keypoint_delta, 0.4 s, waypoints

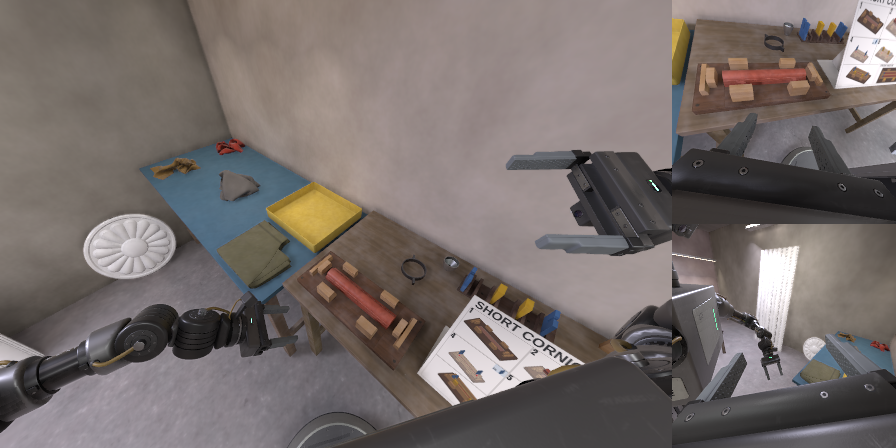R 250 173 226, -99 7 10, 7 -30 95, 110. L -125 594 239, 74 59 32, 40 0 -92, 72. Base. Camera 774, 0 70 72, 100 0 0

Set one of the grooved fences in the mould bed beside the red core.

R500500499 L500500500 B380500498
